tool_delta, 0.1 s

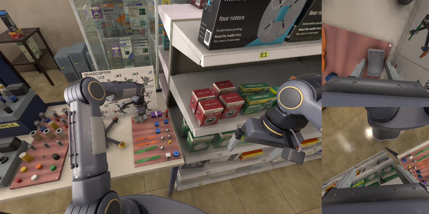R 275 396 199, 0 100 0, -97 0 23, 110. L -127 680 571, 0 100 0, -38 0 93, 54. Base. Camera 701, 0 72 70, 100 0 0

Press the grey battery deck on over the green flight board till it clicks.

R500500500500500500500 L501500502500500500500
